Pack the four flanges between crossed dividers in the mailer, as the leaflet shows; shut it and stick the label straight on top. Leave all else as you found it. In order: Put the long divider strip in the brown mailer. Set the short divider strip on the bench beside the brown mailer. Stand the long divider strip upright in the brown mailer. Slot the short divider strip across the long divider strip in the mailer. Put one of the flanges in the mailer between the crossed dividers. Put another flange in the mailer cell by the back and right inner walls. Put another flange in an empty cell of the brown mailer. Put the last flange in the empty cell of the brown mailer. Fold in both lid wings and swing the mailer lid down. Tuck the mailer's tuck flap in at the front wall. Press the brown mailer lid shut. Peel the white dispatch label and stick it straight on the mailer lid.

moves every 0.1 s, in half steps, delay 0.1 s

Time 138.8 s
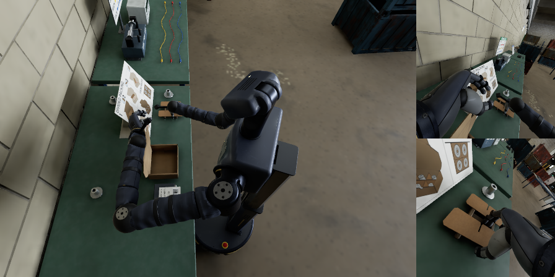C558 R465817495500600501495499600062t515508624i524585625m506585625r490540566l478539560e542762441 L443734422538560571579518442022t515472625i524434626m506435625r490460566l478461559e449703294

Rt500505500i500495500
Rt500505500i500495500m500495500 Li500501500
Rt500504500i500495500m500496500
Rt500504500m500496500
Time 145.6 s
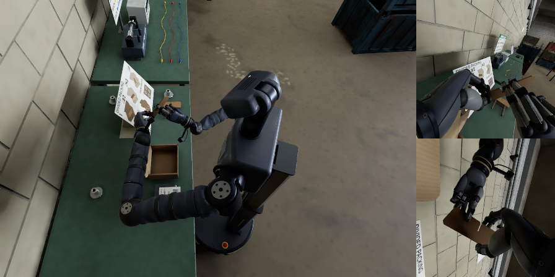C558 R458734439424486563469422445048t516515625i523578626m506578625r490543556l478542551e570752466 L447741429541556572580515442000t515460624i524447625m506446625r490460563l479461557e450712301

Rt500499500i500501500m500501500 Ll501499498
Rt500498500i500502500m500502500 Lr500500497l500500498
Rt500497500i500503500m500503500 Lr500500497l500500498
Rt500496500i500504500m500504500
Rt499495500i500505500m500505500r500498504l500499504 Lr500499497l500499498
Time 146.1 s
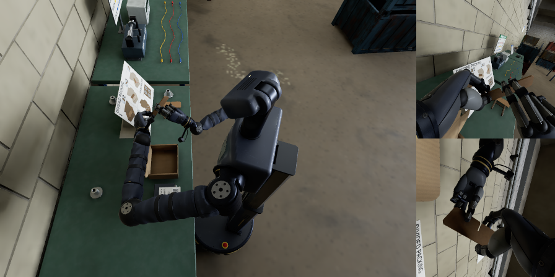C558 R458734439424486563469422445053t516512625i524581626m506581625r490543556l478542551e570752466 L447741429541556572580515442000t515460624i524447625m506446625r490460559l479460554e450712301

Rl500499503
Rr500498507l501498506
Rl501500503 Lr499499499l500499499
Rr500500503l500500503
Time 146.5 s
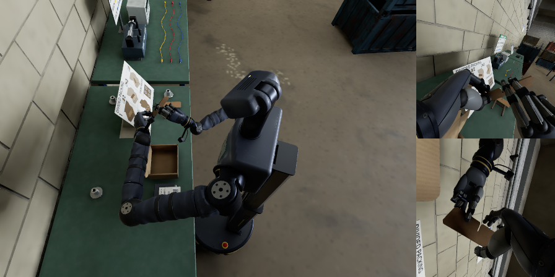C558 R458734439424486563469422445062t515508625i524585626m506585625r490541561l478540555e570752466 L446741429541556572580515442000t515460624i524447625m506446625r490459557l479459552e450712301

Rr500500502l500500502
Rr500500502 Lr500498499
R503500498
R508500491r500500502l501500501
R521504481
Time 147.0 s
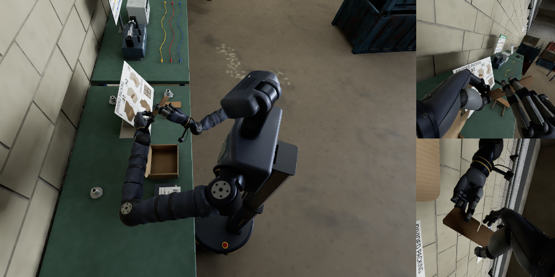C558 R458734438424486563469422445062t515508625i524585626m506585625r490541565l478540558e571752465 L446741429541556572580515442000t515460624i524447625m506446625r490457556l478459551e450712301

R532506473r500499501l501500501 L502500499
R533506474l500499501
R527502479 L502500499500498500500
R514502489 L500498497497494500500
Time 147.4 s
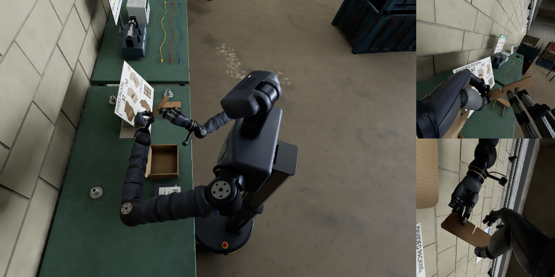C558 R465736433424486563469422445062t515508625i524585626m506585625r490540566l478539560e575753464 L447741429541556572580515442000t515460624i524447625m506446625r490457556l478459551e451713301

L501496494493488501500
L503492488488480501500e508520494
L504494479486472501500
R502500499 L503498472484468502500
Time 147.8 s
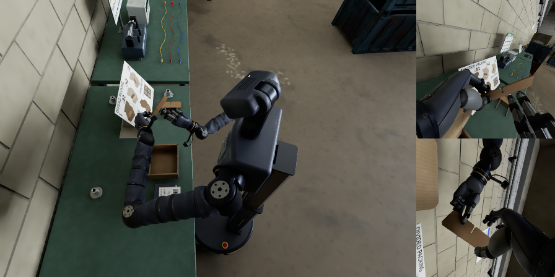C558 R465736433424486563469422445062t515508625i524585626m506585625r490540566l478539560e575753464 L447740427531562572587512453000t515460624i524447625m506446625r490457556l478459551e452717299

L504508466483468501500
L508522458482468504500
L513534449482470506500t502488496i498507497
L523546439481470508500e513524487
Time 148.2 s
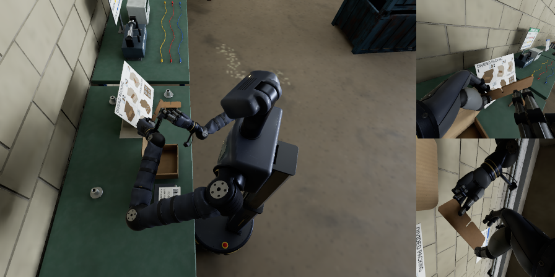C558 R465736432424486563469422445062t515508625i524585626m506585625r490540566l478539560e575753463 L447743419514570570595509471000t515460624i524447625m506446625r490457556l478459551e454721299

Re495498504 L532556434479472509500e514524489
L542560434476474509500
L549564439473476508500
L548574447471478505500
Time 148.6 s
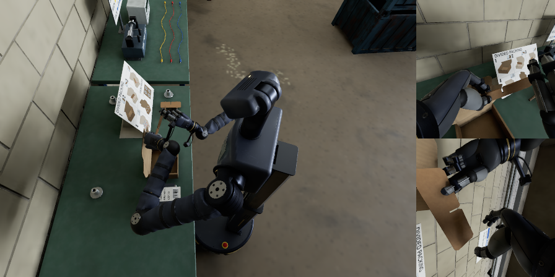C558 R465736432424486563469422445062t515508625i524585626m506585625r490540566l478539560e574753464 L455756403495582557599513491000t515460624i524447625m506446625r490457556l478459551e459729296

L538586455470482501500e520534520
L522598463469484496500e516528518
L507602469472486494500e518528516
L497604474474488493500e518528514
